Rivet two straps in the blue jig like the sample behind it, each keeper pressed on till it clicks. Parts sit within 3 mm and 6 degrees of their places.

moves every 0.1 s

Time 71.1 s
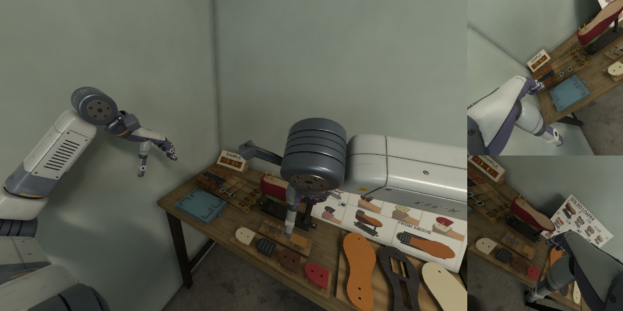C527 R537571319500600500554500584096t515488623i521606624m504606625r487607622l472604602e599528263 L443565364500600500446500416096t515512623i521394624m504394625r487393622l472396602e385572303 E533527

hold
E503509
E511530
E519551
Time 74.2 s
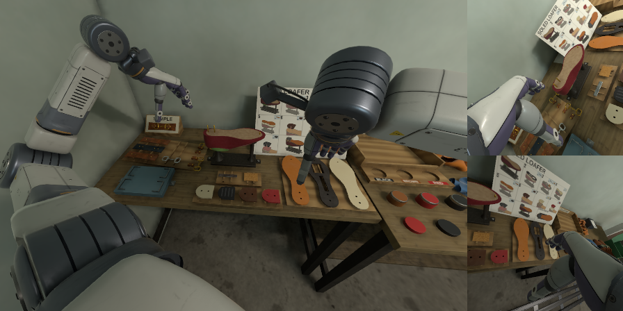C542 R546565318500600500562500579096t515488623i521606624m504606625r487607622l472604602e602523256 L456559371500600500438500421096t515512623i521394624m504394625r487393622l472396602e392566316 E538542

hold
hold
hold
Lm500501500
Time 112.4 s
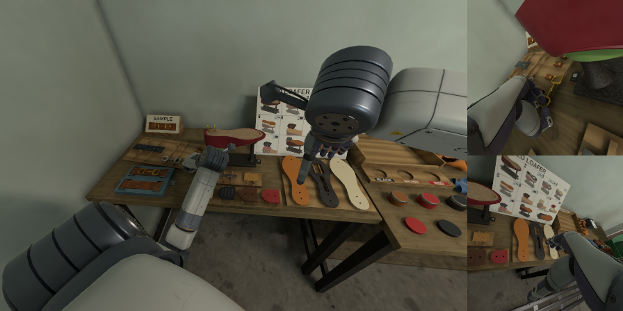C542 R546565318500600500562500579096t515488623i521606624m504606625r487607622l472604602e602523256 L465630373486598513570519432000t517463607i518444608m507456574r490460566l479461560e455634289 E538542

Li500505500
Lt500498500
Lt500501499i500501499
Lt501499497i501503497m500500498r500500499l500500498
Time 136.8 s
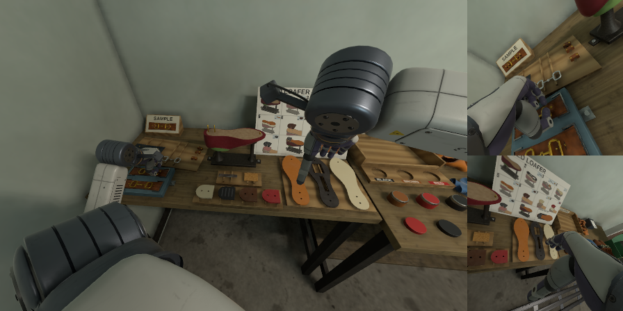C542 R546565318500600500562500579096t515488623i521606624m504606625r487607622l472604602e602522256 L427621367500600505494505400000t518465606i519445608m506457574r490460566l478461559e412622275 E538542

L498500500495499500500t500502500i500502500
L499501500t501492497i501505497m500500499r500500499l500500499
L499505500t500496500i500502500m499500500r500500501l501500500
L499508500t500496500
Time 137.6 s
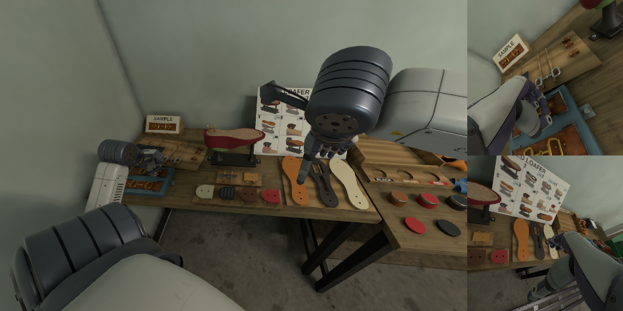C541 R546565318500600500562500579096t515488623i521606624m504606625r487607622l472604602e602523256 L426624368500600502495502400000t517461606i519449607m506457574r490460566l479461559e411622276 E538542

L499517500
L499518500t500497501
hold
L499517500t501495497i501504498m500500499r500500499
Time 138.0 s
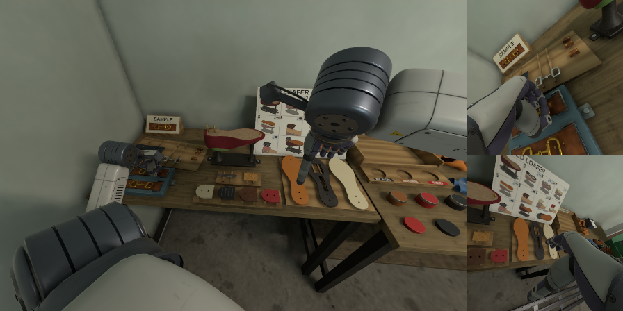C541 R546565318500600500562500579096t515488623i521606624m504606625r487607622l472604602e602523257 L426624368500600503495503400000t517460605i519448606m506457574r490460566l479461559e412622276 E538542

Lt503485490i503514491m500500497r500500497l500500498
Lt504476482i505521483l500500497
L500513499t505476483i505522484l501500498
L500506499t503483490i503515491l501500500
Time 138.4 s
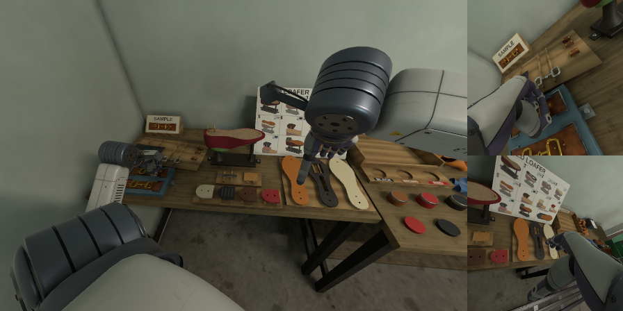C541 R546565318500600500562500579096t515488623i521606624m504606625r487607622l472604602e602523257 L426625368500600502496502400000t518459603i520448604m506457572r490460564l479461557e412622276 E538542

L501497500497501500500t501498499i500500499m500500501r500500501l500500502
L506487507498505500500t500511503i498488503m500500502r500500502
L513479516500509501500t500513503i498487503
L521483526500514501500m500500502l500500501
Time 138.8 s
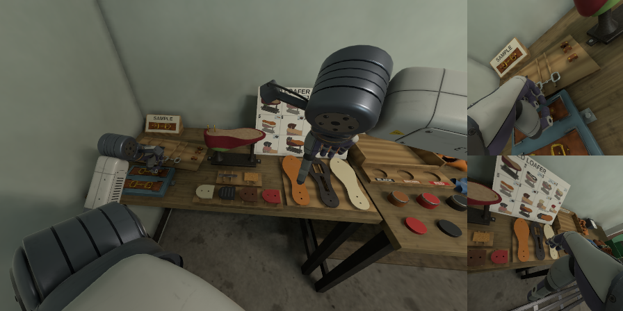C542 R546565318500600500562500578096t515488623i521606624m504606625r487607622l472604602e602522256 L429620370500600500489500401003t518466606i518439607m507457573r490460565l479461559e410619281 E538542

L527493534500518500500t500505501r500500501
L530500538500519499500
L530501538500519499500
L530500538501520500500
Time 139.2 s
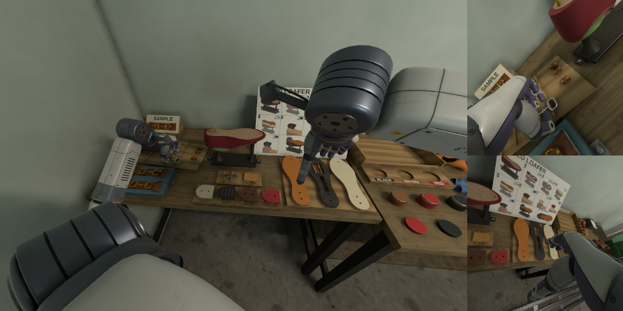C542 R546565318500600500562500578096t515488623i521606624m504606625r487607622l472604602e602522255 L440618384500600499464499407010t518471607i518435608m507457574r490460566l479461559e409613297 E538542

L531499538501520500500
L531500538501520499500
L530501538501520499500e514482539
L529501536501519499500
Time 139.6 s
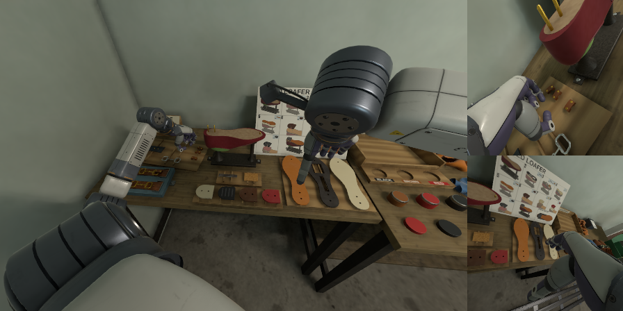C542 R546565318500600500562500578096t515488623i521606624m504606625r487607622l472604602e602522256 L453618400500600499439499421010t518471607i518435608m507457574r490460566l479461559e412605313 E538542

L526502532501517500500
L518506522501511500500
L510510512501506499500
L504508504
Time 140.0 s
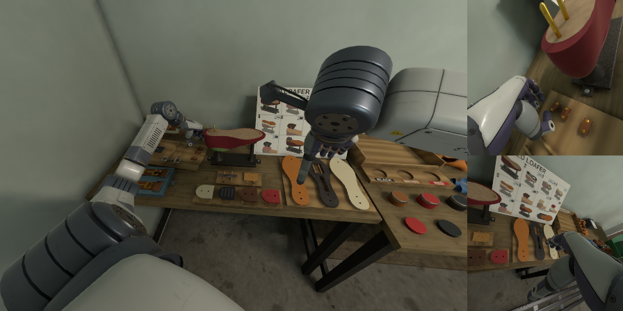C542 R546565318500600500562500579096t515488623i521606624m504606625r487607622l472604602e602522256 L460620409500600500426500433010t518471607i518435608m507457575r490460566l479461559e418601322 E538542

hold
L500500500
hold
hold
L499507500
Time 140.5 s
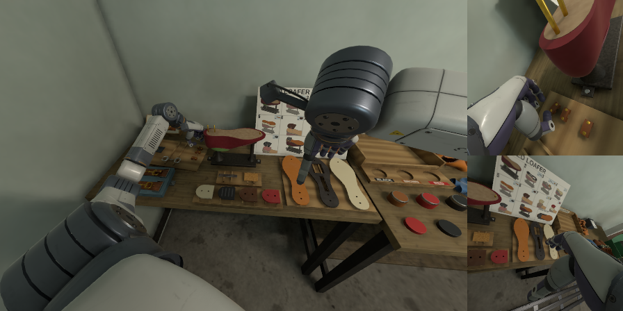C542 R546565318500600500562500579096t515488623i521606624m504606625r487607622l472604602e602522256 L461621410500600500426500433010t518471607i518435608m507457575r490460566l479461559e418601322 E538542

L499513500
L499515500
L500512501
L500511500
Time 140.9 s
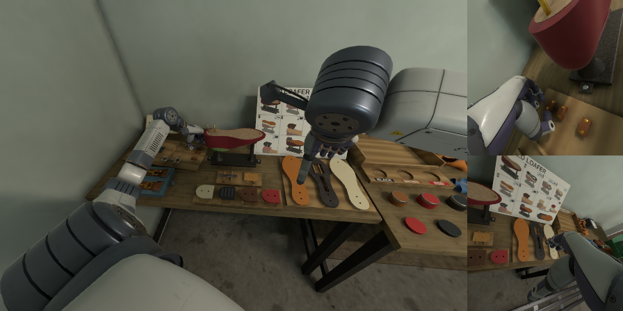C542 R546565318500600500562500579096t515488623i521606624m504606625r487607622l472604602e602523256 L460626410500600500426501433010t518471607i518435608m507457575r490460566l479461559e419603321 E538542

L500510500
L500506500
hold
hold
Lt500495500i501505500
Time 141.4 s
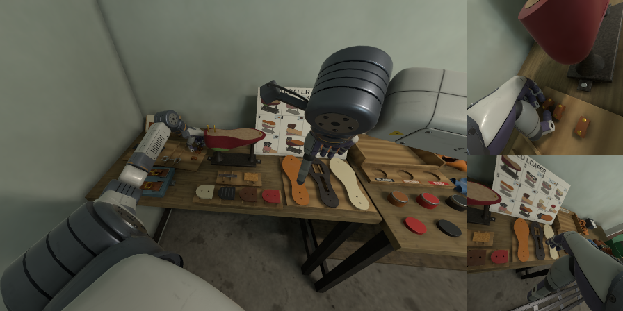C542 R546565318500600500562500578096t515488623i521606624m504606625r487607622l472604602e602523256 L460629410500600500426501433010t518471607i518435608m507457575r490460566l479461559e419604320 E538542

hold
Li501505500
Li500505500
Lt500502499i500501499
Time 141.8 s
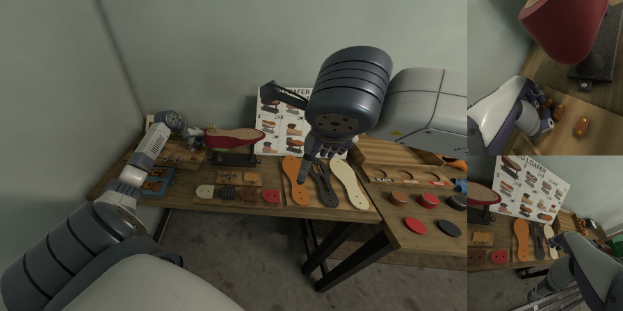C542 R546565318500600500562500579096t515488623i521606624m504606625r487607622l472604602e602523256 L460629410500600500426501433003t518467607i519440608m507457574r490460566l479461559e419604320 E538542

Lt500500498i500503498m500500498r500499499l500500499
Lt501497497i501503497m500500497r500500497l501500497
Lm500500497
Lt500496499i500504499m500500497r500500497l501499497
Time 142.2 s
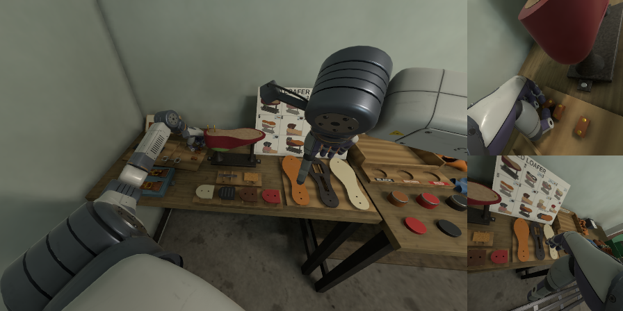C542 R546565318500600500562500579096t515488623i521606624m504606625r487607622l472604602e602523256 L460629410500600500426501433002t518466605i519442607m507457572r490460564l479461557e419604320 E538542

Lm500500497r500500497l501500497
Lm500500497r500500497l500500498
Lt501496499i501505499m500500497r500500497l500500498
Li501505498m500500497r500500497l500500498
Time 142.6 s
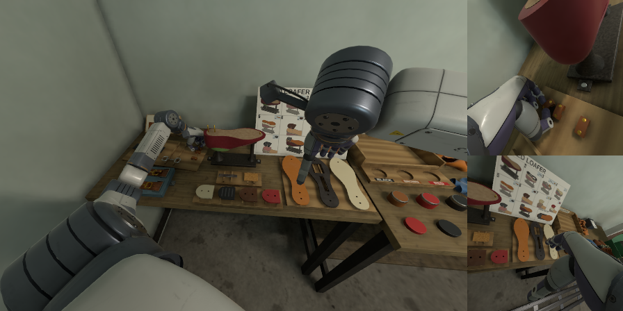C542 R546565318500600500562500579096t515488623i521606624m504606625r487607622l472604602e602523256 L460629410500600500426501433002t517466606i518442608m507457568r490460560l479461554e419604320 E538542

L500499500
L500492500m500500497r500499498l500499498
L499484499500499500500
L492475494500497500500
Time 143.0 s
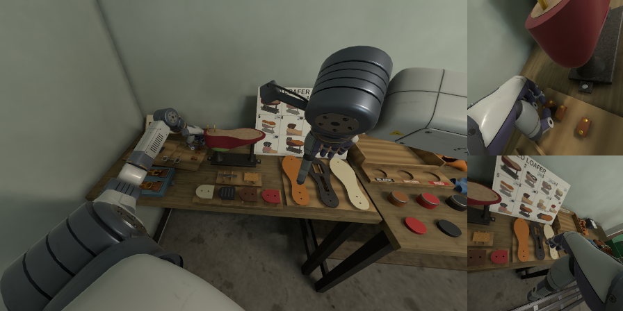C542 R546565318500600500562500579096t515488623i521606624m504606625r487607622l472604602e602523256 L460626410500600500426500433002t518466606i519443608m507457565r490459558l479460552e418603321 E538542

L483473487500494500500t500495498m500499498r500499499l500499499
L471481479499490500500
L463493472499487500500
L458499469500486500500m500499499r499499499l500499500
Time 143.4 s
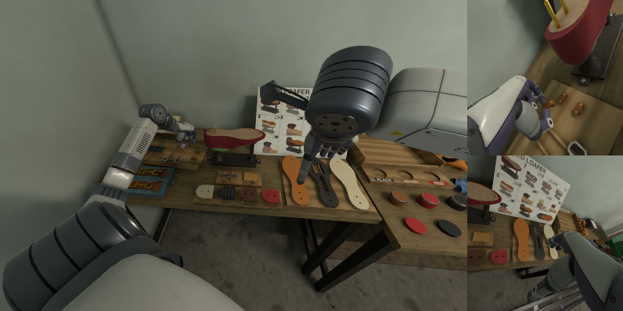C542 R546565318500600500562500579096t515488623i521606624m504606625r487607622l472604602e602523256 L450618402500600500435500424002t517466606i519443608m507456563r490459557l478459551e411603314 E538542

L457500468500486501500e487517464
L458500469499486501500
L458501468499486500500
L459500469499486500500
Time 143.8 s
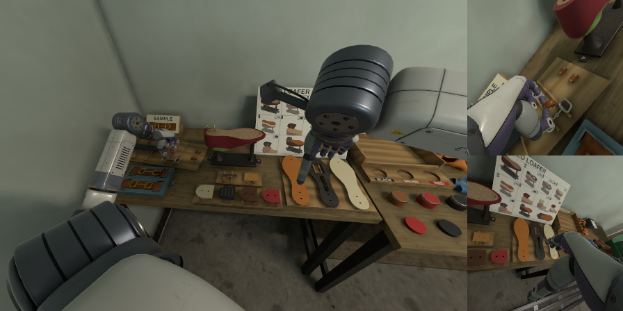C542 R546565318500600500562500579096t515488623i521606624m504606625r487607622l472604602e602522256 L432618389500600500452500412002t517466606i519443608m507455562r490458556l478458551e406610299 E538542

L458500469499485500500
L459500469500486501500
L459501469500486501500
L463501472499487501500
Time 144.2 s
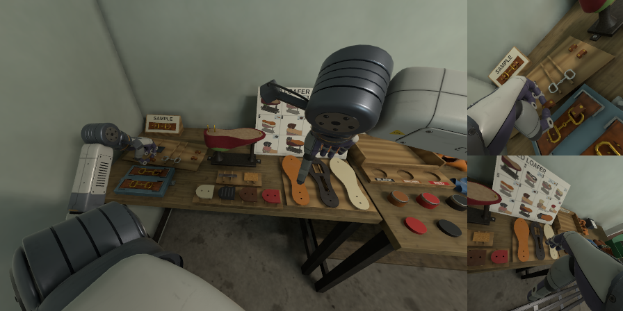C542 R546565318500600500562500579096t515488623i521606624m504606625r487607622l472604602e602522256 L415618376500600501471501404002t517466606i519443608m507455562r490458556l478458551e405614285 E538542

L469502477499489500500
L479506485499493500500
L488509492500496500500
L496508497
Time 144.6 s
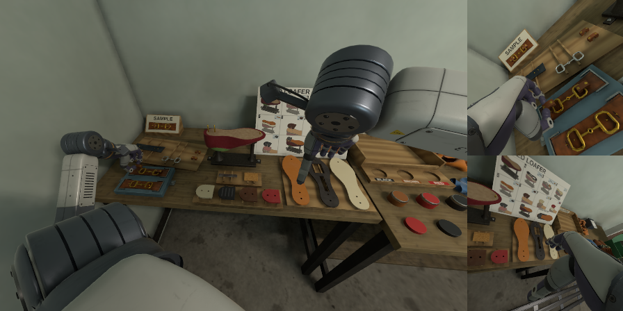C542 R546565318500600500562500579096t515488623i521606624m504606625r487607622l472604602e602522256 L405620369500600500483500402002t517466606i519443608m507455562r490458556l478458551e405616278 E538542

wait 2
L500500500
hold
L500501500
L500504501
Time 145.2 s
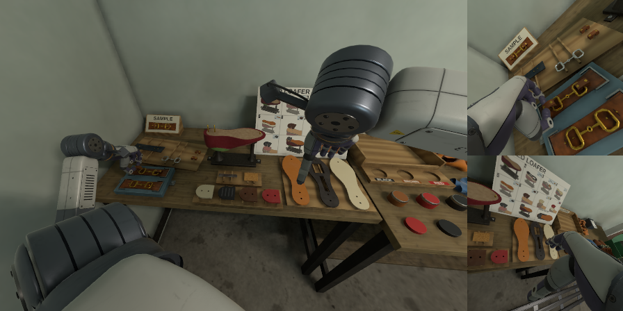C542 R546565318500600500562500579096t515488623i521606624m504606625r487607622l472604602e602522256 L405621369500600500483500401002t517466606i519443608m507455562r490458556l478458551e405617277 E538542

L500507501
L500507500
L500505500
L500505500
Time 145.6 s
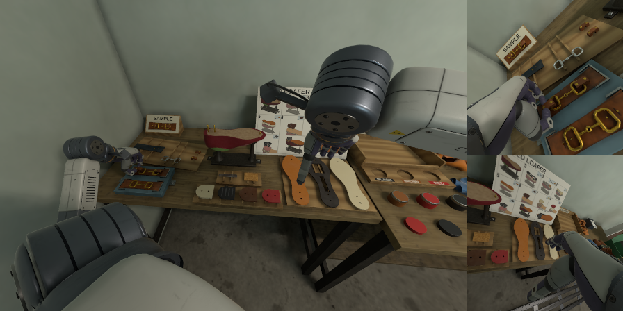C542 R546565318500600500562500579096t515488623i521606624m504606625r487607622l472604602e602522256 L405624369500600500483500401002t517466606i519443608m507455562r490458556l478458551e406617276 E538542

Lt500498499i500502499
L500502500t500499500i500501500
Lt500502500i500498500
Lt500505500i500496500
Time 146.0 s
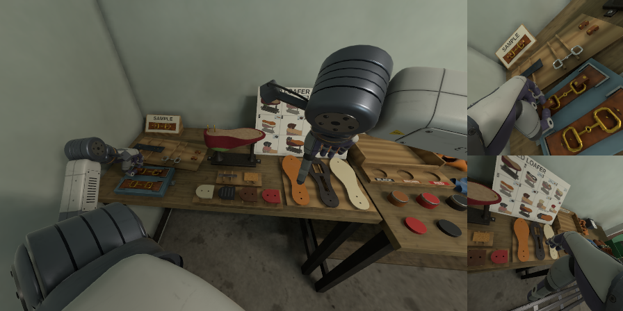C542 R546565318500600500562500579096t515488623i521606624m504606625r487607622l472604602e602522256 L405625369500600500483500401004t517467607i518442609m507455562r490458556l478458551e406618276 E538542

Lt500505500i500495499
Lt500503500i499496500m500500501r500500501
Lt500499500i499497500m500501505r500500503l501502502
Lt500499500m500502507r500501503l500501502
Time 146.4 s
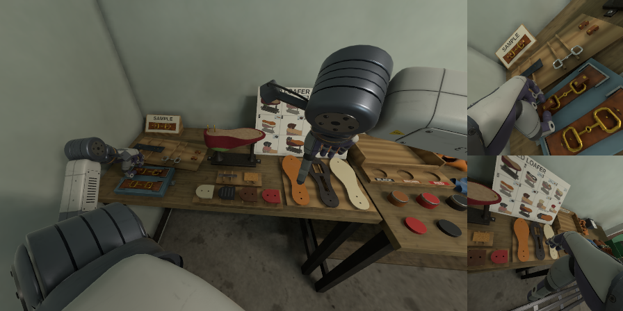C542 R546565318500600500562500579096t515488623i521606624m504606625r487607622l472604602e602522256 L405625369500600500483500401010t517471607i518437608m507455564r490458557l478459552e406618276 E538542

Lm500502507r500502507l501502505
Lm500500506
Lm500500505l500501502
Lr500500502l500500502
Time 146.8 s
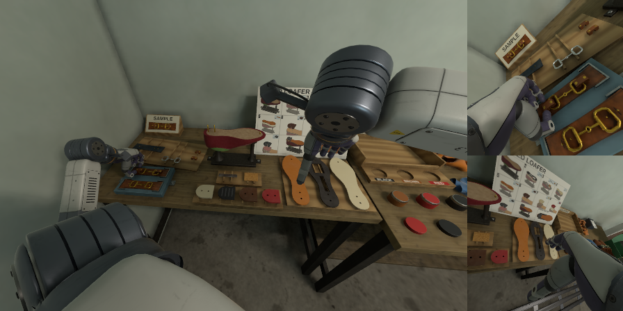C542 R546565318500600500562500579096t515488623i521606624m504606625r487607622l472604602e602522256 L405625369500600500483500401009t517470607i518436608m507457572r490460564l479461556e406618276 E538542

Lr500500502
L500499500
L500496500l500500502
L500493500
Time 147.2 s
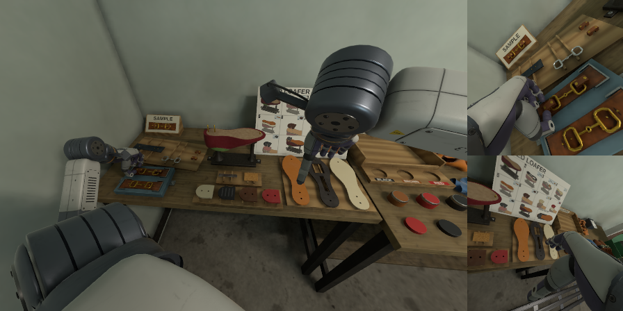C542 R546565318500600500562500579096t515488623i521606624m504606625r487607622l472604602e602522256 L405624369500600500483500401009t517471607i517436608m507457574r490460566l478461559e406618276 E538542

L500492500
L500492500t500495500i501505500l501500501
L501495500500498500500
L502499500500497500500i501505500
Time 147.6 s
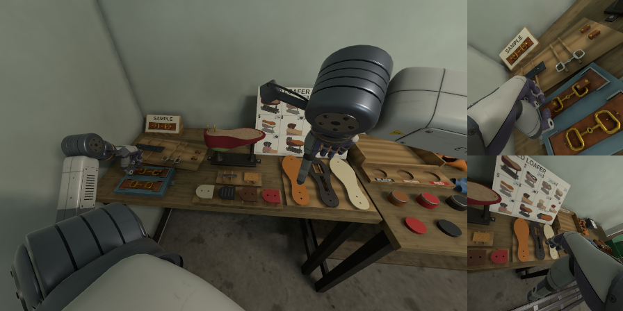C542 R546565318500600500562500579096t515488623i521606624m504606625r487607622l472604602e602522256 L405621369500600500485500401003t517467607i518440608m507457574r490460566l479461560e405617277 E538542

L502501499500496500500t500498500i500505500
L502500499500496500500i500505500
L502500500500496500500t500498500i500505500
L502500500500496500500t500498500i501506500
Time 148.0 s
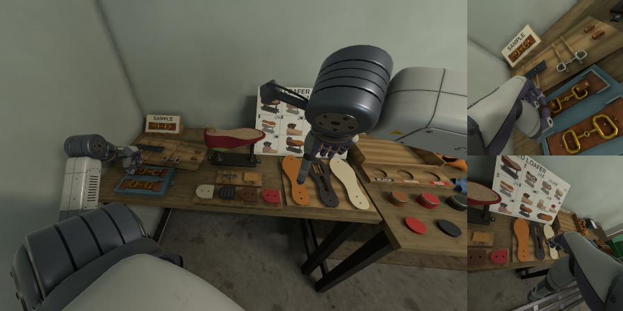C542 R546565318500600500562500579096t515488623i521606624m504606625r487607622l472604602e602522256 L406621369500600500490500400000t517464607i519445608m507457574r490460566l479461560e406618277 E538542

L502501500500496500500t500497500
L501501500500496500500t500497499i500503499
L501503500500497500500t500496499i500501499
L500506499t500496500
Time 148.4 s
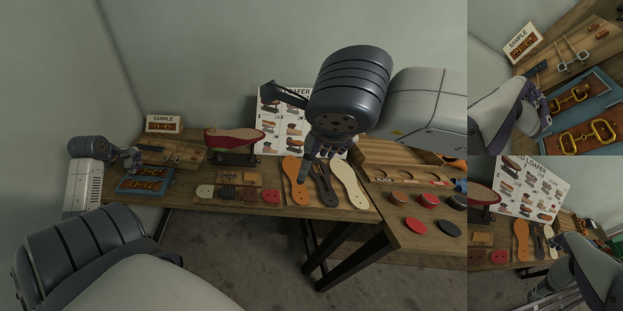C542 R546565318500600500562500579096t515488623i521606624m504606625r487607622l472604602e602522256 L406622369500600500495500400000t517461606i519449608m507457574r490460566l479461560e407618277 E538542

L500508499t500496500
L500509500t500500499
L500509500t501498498i501503498m500500499r500500498l500500499
L499512500t502488493i503512493m500500497l500500497
